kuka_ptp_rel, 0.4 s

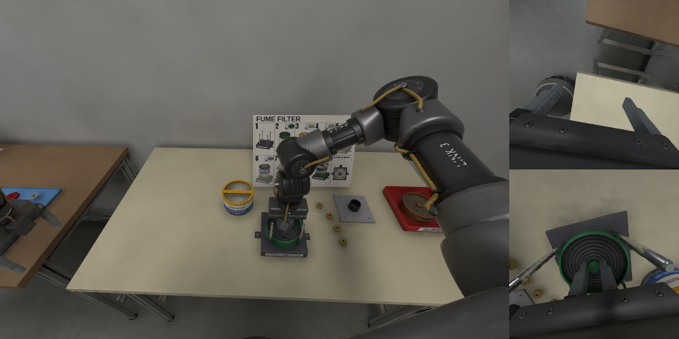R joints 96 26 -122 114 -61 -7 11, 450 -198 922, 0 0 -100, 27 96 0, 21. L joints 109 57 -122 96 -73 8 21, 501 470 1012, 0 0 -100, 96 -28 0, 110. Torso joints 819. Base. Camera 130 -19 1518, 70 -17 -69, -24 -97 0

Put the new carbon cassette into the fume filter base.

R: PTP_REL {A1 -0.03, A2 -0.01, A3 -0.01, A4 -0.11, A5 -0.01, A6 0.03, A7 -0.08}
R: GRIP(35.7)
